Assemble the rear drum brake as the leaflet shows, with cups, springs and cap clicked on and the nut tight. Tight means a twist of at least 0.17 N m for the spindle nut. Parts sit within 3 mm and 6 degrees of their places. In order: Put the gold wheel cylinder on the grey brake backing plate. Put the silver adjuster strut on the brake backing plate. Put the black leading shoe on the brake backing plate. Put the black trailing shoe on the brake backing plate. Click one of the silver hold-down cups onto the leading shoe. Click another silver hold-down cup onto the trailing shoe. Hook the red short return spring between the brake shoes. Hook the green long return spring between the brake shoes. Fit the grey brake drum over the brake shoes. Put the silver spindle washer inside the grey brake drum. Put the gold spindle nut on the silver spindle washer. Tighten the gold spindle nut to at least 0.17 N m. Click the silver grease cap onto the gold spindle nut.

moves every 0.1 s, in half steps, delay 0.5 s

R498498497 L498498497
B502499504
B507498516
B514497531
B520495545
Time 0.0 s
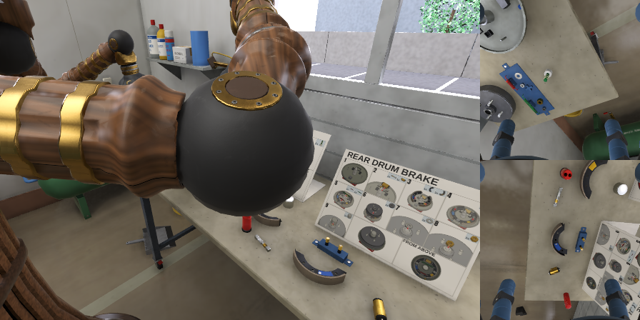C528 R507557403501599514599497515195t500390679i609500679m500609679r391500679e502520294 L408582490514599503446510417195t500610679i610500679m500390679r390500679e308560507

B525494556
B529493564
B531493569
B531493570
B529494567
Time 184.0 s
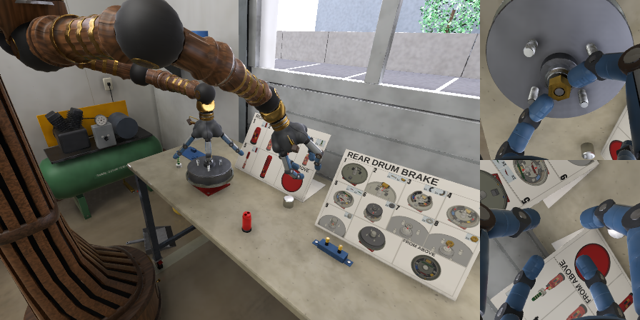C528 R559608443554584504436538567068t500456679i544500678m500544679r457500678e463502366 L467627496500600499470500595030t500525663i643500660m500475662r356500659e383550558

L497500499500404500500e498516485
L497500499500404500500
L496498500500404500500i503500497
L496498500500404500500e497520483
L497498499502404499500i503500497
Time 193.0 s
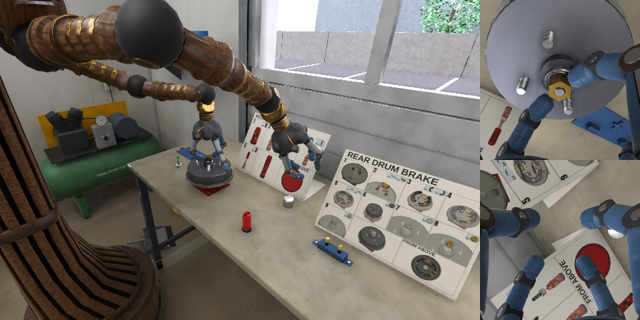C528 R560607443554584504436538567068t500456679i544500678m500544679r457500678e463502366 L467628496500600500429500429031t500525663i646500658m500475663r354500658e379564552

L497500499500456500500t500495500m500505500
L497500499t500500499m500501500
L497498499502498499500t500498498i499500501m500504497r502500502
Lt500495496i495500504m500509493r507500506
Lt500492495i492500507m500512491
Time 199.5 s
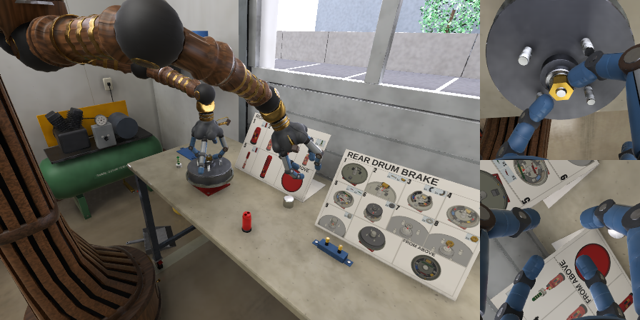C528 R560607443554584504436538567068t500456679i544500678m500544679r457500678e463502366 L467628496500600500600500508031t500525663i645500658m499475663r355500658e385542560

L495500499500406500500
L496498500500406500500e500514488
L498498501500408500500
L498498501500408500500
L496498500500408500500e500514488
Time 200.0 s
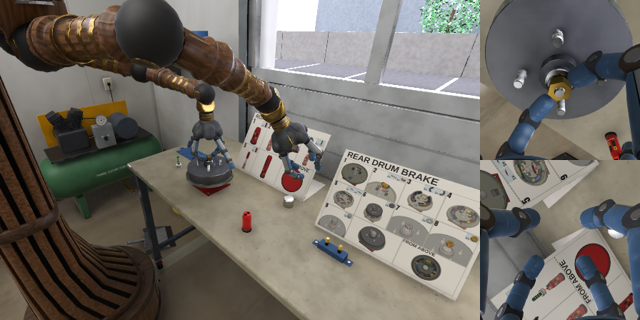C528 R560608443554584504436538567068t500456679i544500678m500544679r457500678e463502366 L467628496500600500556500583031t500525663i645500658m499475663r355500658e384546559

L496498500500408500500
L497498499500408500500
L496500498500406500500e498516485
L497498499500404500500
L496498500500404500500
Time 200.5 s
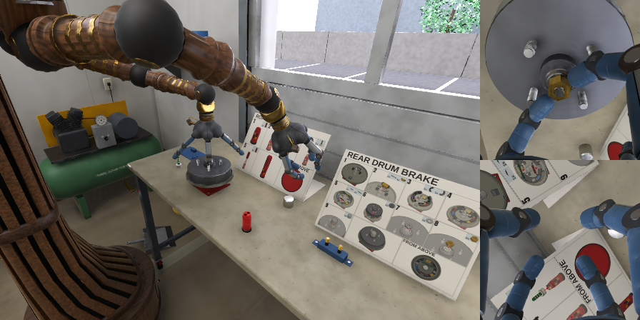C528 R560608443554584504436538567068t500456679i544500678m500544679r457500678e463502366 L467628496500600500469500595031t500525663i645500658m499475663r355500658e382551558

L496498500502404499500e498518485
L497500499502404499500
L497498499500404500500
L496498500500404500500e497518483
L497498499500404500500
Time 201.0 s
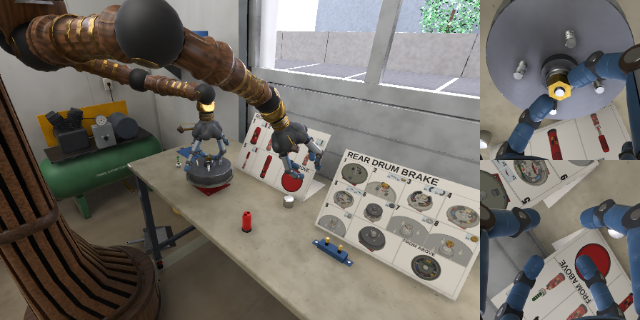C528 R560608443554584504436538567068t500456679i544500678m500544679r457500678e463502366 L467628496500600500406500533031t500525663i645500658m499475663r355500658e380557556

L497498499499402498500
L496500500502402499500e496518481
L496498500502404499500
L497498499500404500500
L497498499500404500500t500499500m501501500e498518478
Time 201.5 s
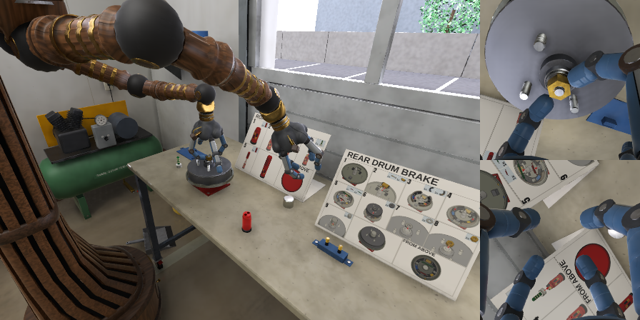C528 R560607443554584504436538567068t500456679i544500678m500544679r457500678e463502366 L467628496500600500418499443031t500525663i645500658m499475663r355500658e379563552

L496498500502418499500t500493500m501507500
L497498499502438499500t500494500m500506500
L497500499500464500500t500493495i497500503m500512492r503500503
L496498500t500487489i492500506m500521483r508500506
Lt500481482m500530471
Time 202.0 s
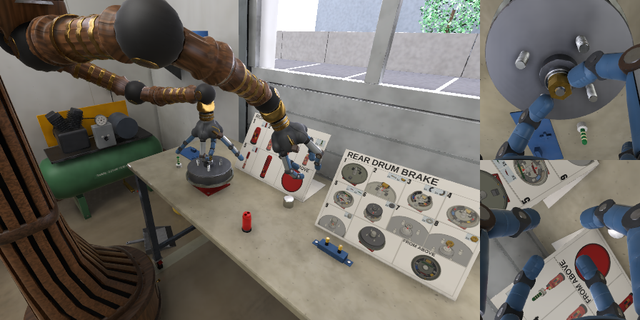C528 R560608443554584504436538567068t500456679i544500678m500544679r457500678e463502366 L467628496500600500498500400031t500525663i645500658m500475663r355500658e377569548

Lt500481484i492500506m500528475r508500506
Lt500480484i492500506m499529474r508500506
Li492500505r508500505
Li492500505r508500505
Li492500505r508500505
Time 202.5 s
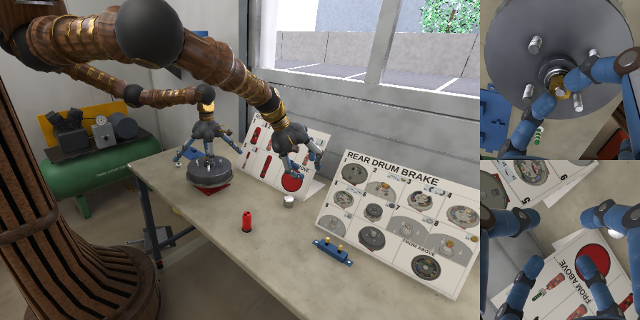C528 R560608443554584504436538567068t500456679i544500678m500544679r457500678e463502366 L467628496500600500528500404018t500519661i638500663m500481660r362500663e376572546

L496496500i492500505r508500505
Li491500505r509500505
Li492500504r508500504
hold
Li496500502r504500502
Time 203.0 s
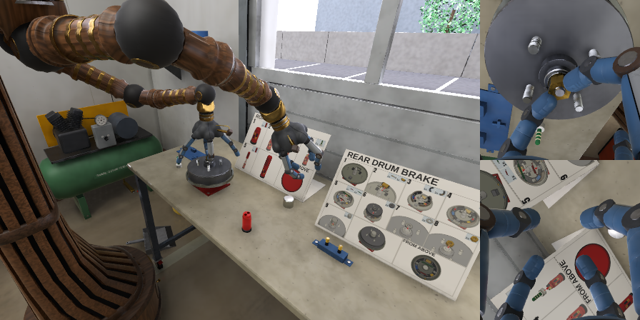C528 R560608443554584504436538567068t500456679i544500678m500544679r457500678e463502366 L467628496500600500528500404018t500519661i628500671m500481661r372500671e376572546

L497496499
L497496499500516500500
L497496499500556500500e512476509
L497496499500588500500
L497496499499596498500
L497496499499596498500e511472514
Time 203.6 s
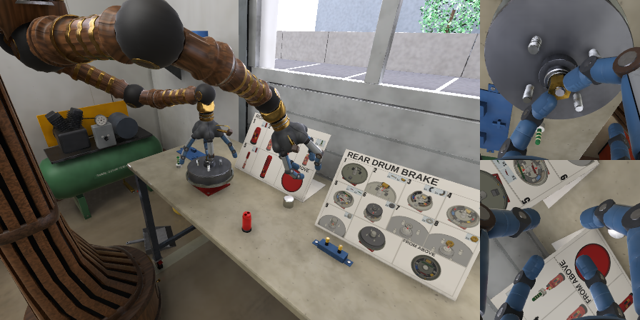C528 R560608443554584504436538567068t500456679i544500678m500544679r457500678e463502366 L467628496500600500528500404018t500519661i617500677m500481661r383500677e376572546

L497496499500596500500
L497496499498596501500
L497496499498596501500e511474507
L497496499500596500500
L497496499500596500500
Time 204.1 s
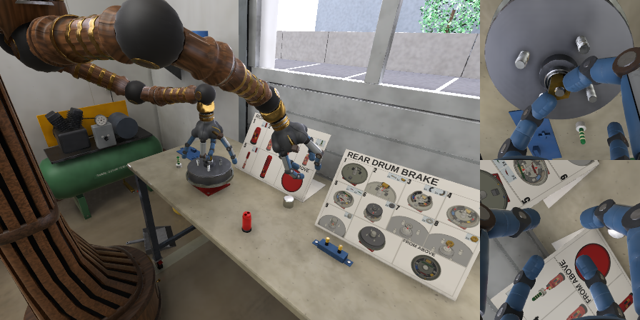C528 R560608443554584504436538567068t500456679i544500678m500544679r457500678e463502366 L467628496500600500463500407018t500518661i616500677m500481661r384500677e378566550

L497496499498596501500e512472504
L496496500500596500500
L496496500500596500500
L497496499500596500500e511474503
L497496499500596500500
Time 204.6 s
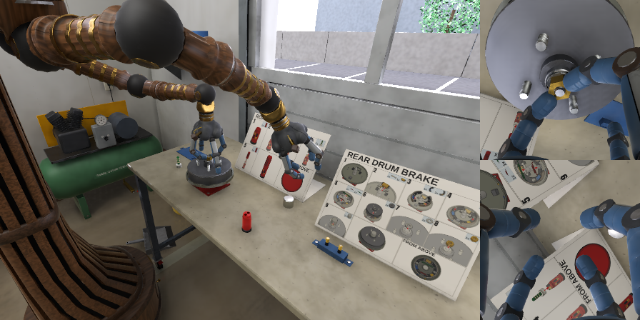C528 R560608443554584504436538567068t500456679i544500678m500544679r457500678e463502366 L467628496500600500403500474018t500519661i616500677m500481661r384500677e380560554

L496496500500596500500
L496496500498596501500e509478499
L496496500500596500500
L496496500500594500500
L496496500500594500500e510480497
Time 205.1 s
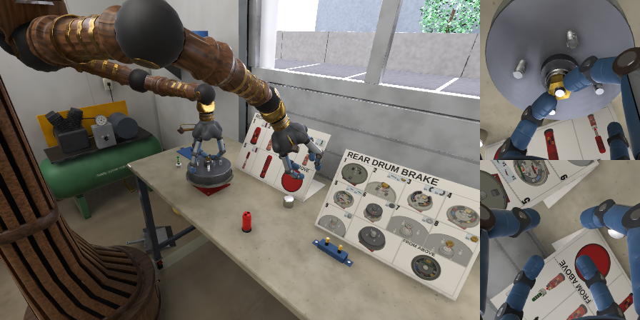C528 R560608443554584504436538567068t500456679i544500678m500544679r457500678e463502366 L467628496500600500422500562018t500519662i616500677m500481661r384500677e382554557

L496496500500596500500
L496496500500578500500
L496496500500538500500
hold
hold
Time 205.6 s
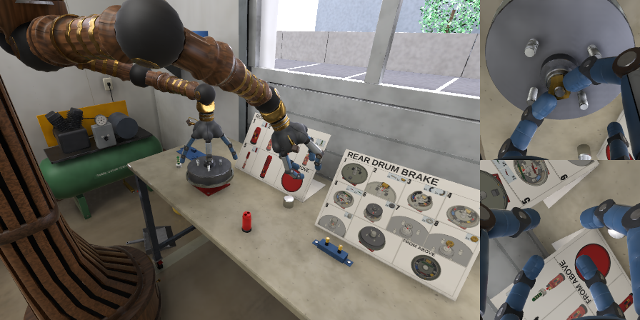C528 R560608443554584504436538567068t500456679i544500678m500544679r457500678e463502366 L467628496500600500503500600018t500518661i616500677m500481661r384500677e383549558

L496496500500520500500e506490494
L496496500500542500500
L496496500500550500500
L496496500500550500500
L496496500500550500500
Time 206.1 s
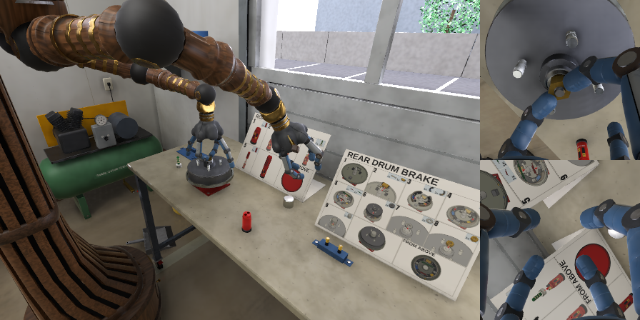C528 R560608443554584504436538567068t500456679i544500678m500544679r457500678e463501366 L467628496500600500546500589018t500518662i616500677m500481661r384500677e383547558

L496496500499550498500e507488496
L496496500499550498500
L497498499500550500500
L497498499500552500500t500479481m504531472
L498498497500552500500
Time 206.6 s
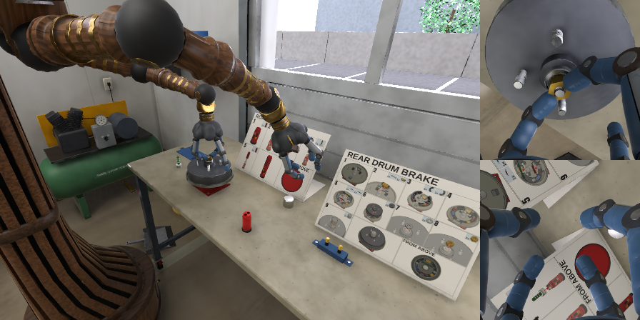C528 R560608443554584504436538567068t500456679i544500678m500544679r457500678e463501366 L467628496499600500577500563018t500519662i616500677m500481661r384500677e384545559

L498498497500552500500
L497500495499552498500m510531471e508490493
L496500498499552498500
L495500496500548500500
L495500496500532500500t500480482m509530473
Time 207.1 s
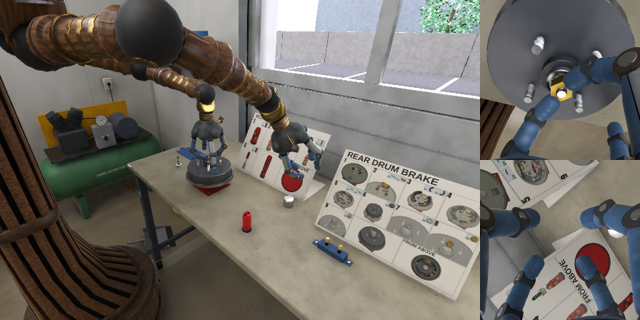C528 R559607444554584504436538567068t500456679i544500678m500544679r457500678e463502367 L467628497500600500598500521020t500519663i616500677m493480662r384500677e384543559

hold
Lm512530472
hold
Lt500484486m506525479
L495498496t500494496m503509495
